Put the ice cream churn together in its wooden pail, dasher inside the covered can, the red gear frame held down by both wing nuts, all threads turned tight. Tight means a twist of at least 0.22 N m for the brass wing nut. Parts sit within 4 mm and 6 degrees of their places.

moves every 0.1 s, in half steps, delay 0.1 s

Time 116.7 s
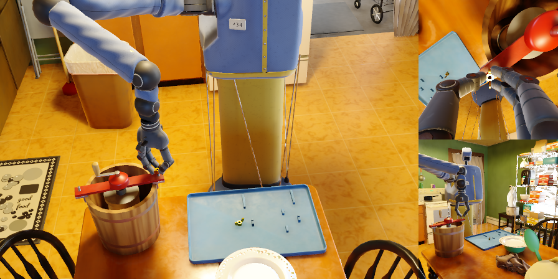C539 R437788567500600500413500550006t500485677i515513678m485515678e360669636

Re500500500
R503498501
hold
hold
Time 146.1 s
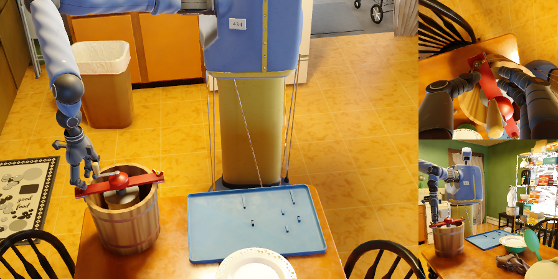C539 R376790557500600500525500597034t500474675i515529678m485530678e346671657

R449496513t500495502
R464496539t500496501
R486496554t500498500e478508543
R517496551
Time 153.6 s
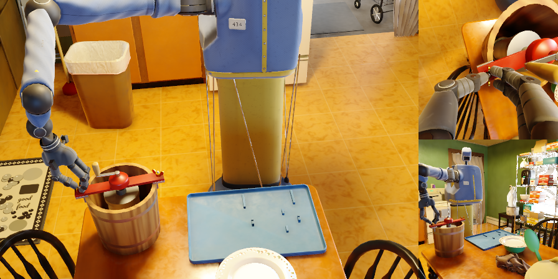C539 R370791553520598505597481484010t500486674i515514676m485522678e344682656

Rt500490503i500505502
Rt500498501
hold
R503496503t500503500
hold
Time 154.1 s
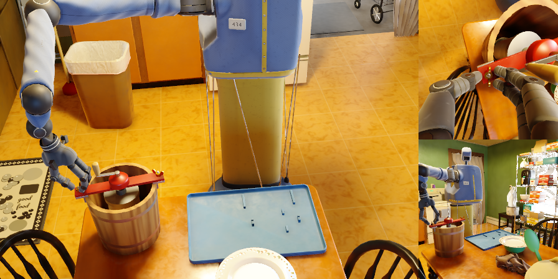C539 R370791553520598505597481484022t500476677i515521678m485521678e344682656

R503498503t500501500
hold
R503496503
hold
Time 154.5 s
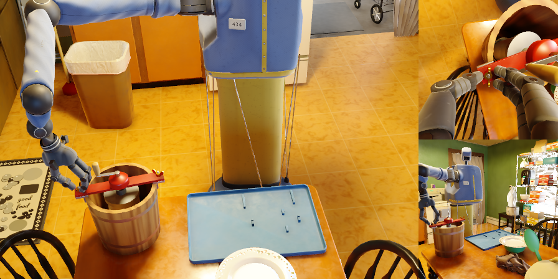C539 R370791553520598505597481484020t500478677i515521678m485521678e344682656

hold
R501488502
R499474503
R500452504498500501500
R500434506497500503500t500496500i500504500m500504500
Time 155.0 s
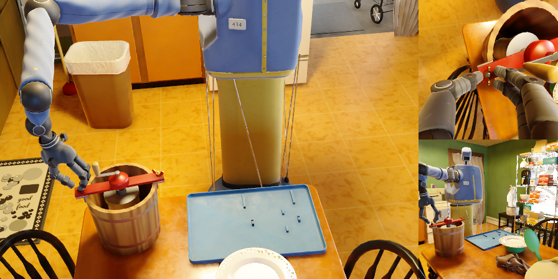C539 R369788553520598505597481484020t500478677i515521678m485521678e344681656

R500426513490502508500t500488500i500512500m500512500e487478535
R501426521481504512500t500488500i500512500e473486564
R502442533472504517500e460506592
R503460542465506522500
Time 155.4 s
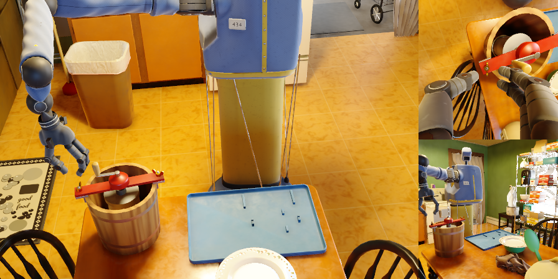C539 R369773556513599494598486484041t500467677i515531678m485531678e340677666

R504472545460506524500
R504476544458506524500
R506480545458508524500
R507480542460508524500
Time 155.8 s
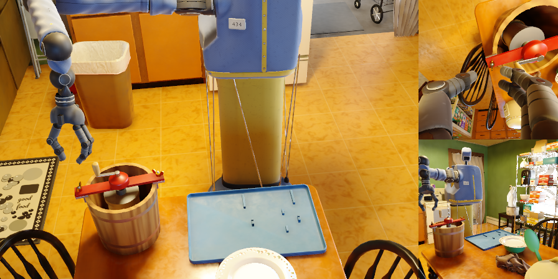C539 R368767564494593464598499482045t500466677i515533678m485533678e331685690

R505484541465506522500
R504486535468504518500
R505488524477504513500
R504492516486502508500
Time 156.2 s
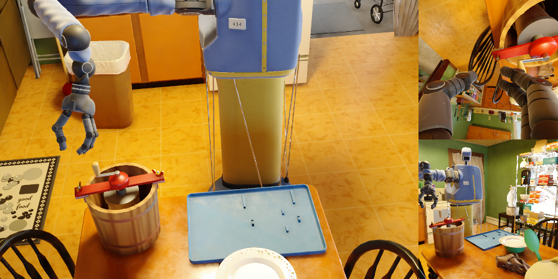C539 R369764572479580443597509476045t500466677i515533678m485533678e327695708

hold
R503496503498500501500
R503496503
hold
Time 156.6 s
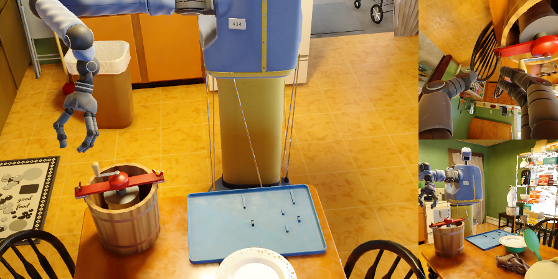C539 R369764573477577440596510475045t500466677i515533678m485533678e327698712

hold
hold
hold
hold
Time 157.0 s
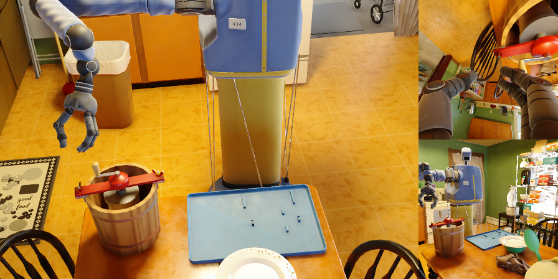C539 R368764573477577440596510475045t500466677i515533678m485533678e327698713

hold
hold
hold
hold
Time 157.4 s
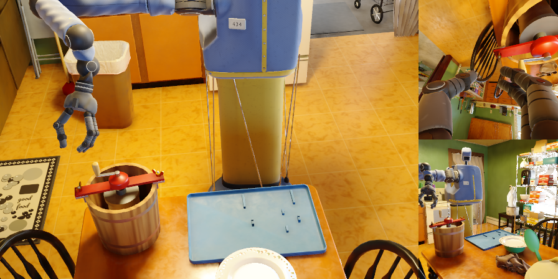C539 R369764573477577440596510475045t500466677i515533678m485533678e327698712

hold
hold
hold
hold
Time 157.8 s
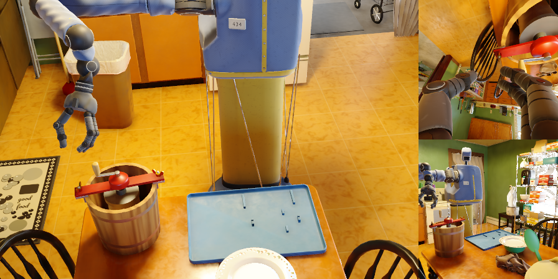C539 R369764573477577440596510475045t500466677i515533678m485533678e327698712

done
